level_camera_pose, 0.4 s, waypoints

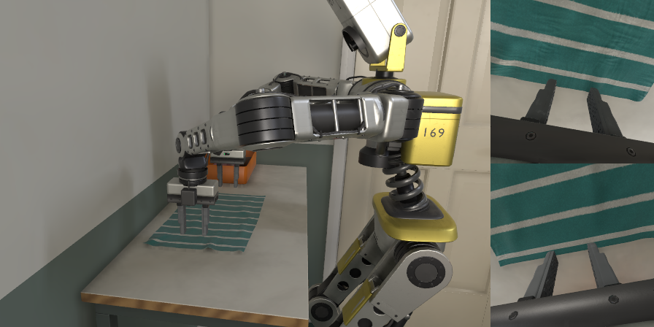R -51 382 1148, 0 100 0, -99 0 13, 41. L -117 381 793, 0 100 0, 99 0 -13, 42. Base. Camera 1227, 0 26 96, 100 -2 0
R487596537500600500401500513041 L471595448500600500599500487042 B500500500

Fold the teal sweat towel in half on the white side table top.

R487604537500600500401500513041 L471604448500600500599500487042
